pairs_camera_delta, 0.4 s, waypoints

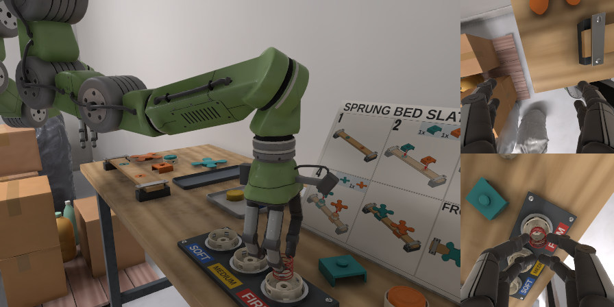R 66 150 534, 3 97 24, -50 22 -84, 25, tips 19 -19 146, 18 23 146, -18 9 143, -18 -9 143. L -538 -48 1351, 3 97 23, 31 21 -93, 126, tips 18 74 147, 18 -74 147, -18 -74 147, -18 74 147. Base. Camera 347, -3 -97 -24

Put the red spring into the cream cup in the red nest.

R: position x=-1 y=+1 z=+2 rotation rx=-0.1 ry=+0.1 rz=-0.1 grip=-14 thumb thumb_x=+0 thumb_y=+8 thumb_z=-3 index index_x=+0 index_y=-14 index_z=-4 middle middle_x=+0 middle_y=+0 middle_z=+0 ring ring_x=+0 ring_y=+0 ring_z=+0 | L: position x=+0 y=+0 z=+0 rotation rx=+0.0 ry=+0.0 rz=+0.0 | base forward=+0 left=+0 turn_left=+0.0
